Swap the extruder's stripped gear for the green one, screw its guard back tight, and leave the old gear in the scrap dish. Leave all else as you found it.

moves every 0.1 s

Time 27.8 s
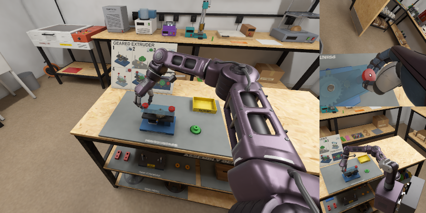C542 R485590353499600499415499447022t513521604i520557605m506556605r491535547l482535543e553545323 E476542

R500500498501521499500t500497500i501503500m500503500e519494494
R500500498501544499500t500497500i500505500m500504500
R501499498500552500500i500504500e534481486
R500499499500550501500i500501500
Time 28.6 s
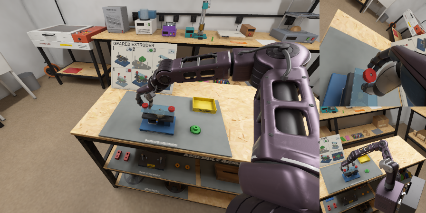C542 R486591353501600499422501563031t512517604i520561605m506561605r492534550l482534545e565531317 E476542

R499500499500547500500l501498503
R499499500501551500500r500500502l501499502
R498499500501553500500l501499502e464487507
R498500499500555500500r500500502e452476503
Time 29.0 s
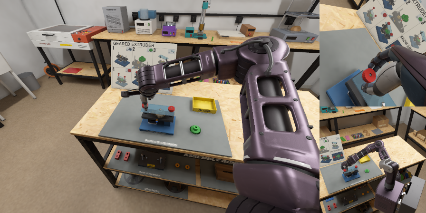C542 R485591353499600500488500599032t512517604i520561605m506561605r492533553l482532548e556529319 E476542

R498500498500556499500r500500502l500500501e439463495
R499499498500557499500l500500501e429458485
R500498499500557499500l500500501e429467480
R500497500501545499500t500505500i500496500m500496500r500500501l500500501e446483484
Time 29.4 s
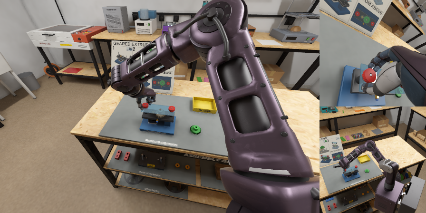C542 R486591353500600500565500576032t512517604i520561605m506561605r492533555l482532549e528514314 E476542

R499498499501522499500
Ri500496500
Rt501500500i500501500m500501500
Rt501510497i500496499m500497499r500501499
